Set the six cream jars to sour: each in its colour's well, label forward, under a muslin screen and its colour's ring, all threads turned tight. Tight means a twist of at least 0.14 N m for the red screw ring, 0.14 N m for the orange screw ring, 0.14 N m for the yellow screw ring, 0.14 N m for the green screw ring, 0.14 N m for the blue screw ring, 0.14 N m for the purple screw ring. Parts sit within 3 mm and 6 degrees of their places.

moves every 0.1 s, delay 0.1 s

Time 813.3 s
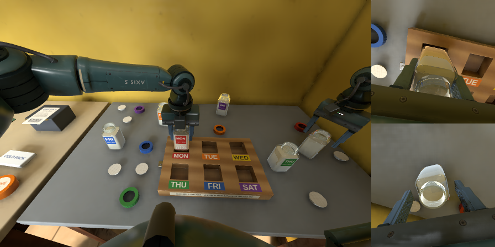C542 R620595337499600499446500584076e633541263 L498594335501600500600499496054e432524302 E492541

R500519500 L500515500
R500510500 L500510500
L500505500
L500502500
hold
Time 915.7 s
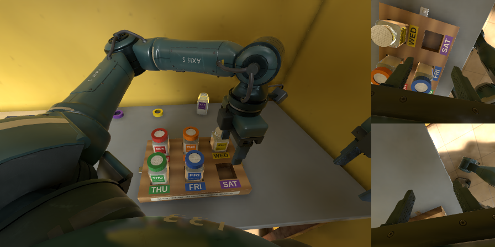C542 R592574286500600500480500402070e622517218 L532574307500600500510500401070e468527346 E539541

hold
hold
hold
hold
L499501517500495500506
L499502535500489500500
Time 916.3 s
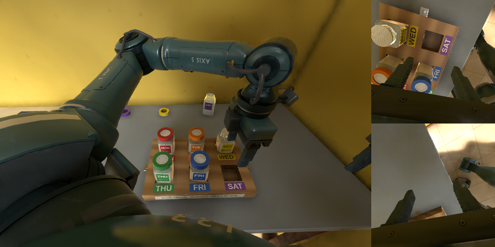C542 R593574284500600500478500402070e621517215 L534574307500600500508500400070e471527346 E540541

L499503550500483500500
L499503557500480500500
L498503562500478500500
L498503564501478500500
L498503565501478500500e491501500
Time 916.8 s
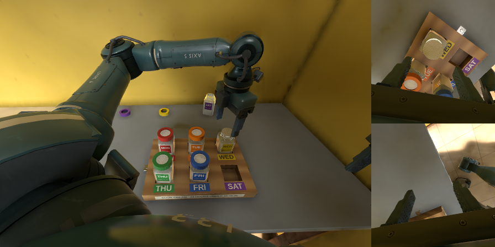C542 R593574284500600500478500402070e621517215 L533575335500600499541499409076e460530348 E540541

L499503566501478500500
L499503566501478500500
L499504566500478500500
L499504565500478500500
L499504565501478500500
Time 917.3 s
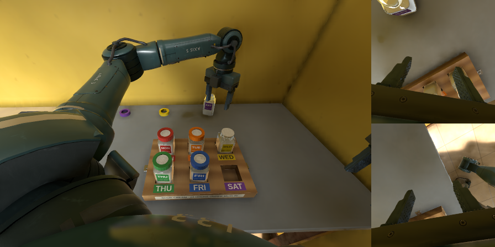C542 R593574284500600500478500402070e621518215 L532578370500600499573499432076e460532348 E540541

L499506560501478500500
L500508554501479499500
L501511543501481499500
L501513530502484500500
L501509516502491500500
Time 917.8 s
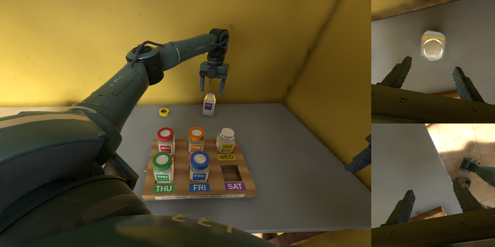C542 R593574284500600500478500402070e621518215 L531582397500600499593499464076e475534347 E540541

L502503506501497500500
hold
L501500499
hold
L500500500
